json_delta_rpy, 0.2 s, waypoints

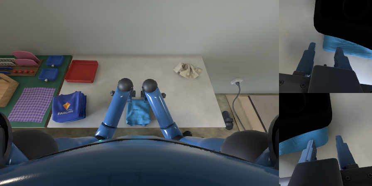R 430 -53 63, 14 -1 -99, 99 -5 14, 42. L 435 72 63, 14 0 -99, -99 5 -14, 41. Base. Camera 94 0 785, 47 0 -88, 1 -100 0

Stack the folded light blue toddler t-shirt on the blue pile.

{"right": {"position": {"x": 0.9, "y": 0.5, "z": -14.7}}, "left": {"position": {"x": 1.9, "y": 1.1, "z": -14.6}}, "base": {"forward": 0.0, "left": -0.1, "turn_left": 0.0}}
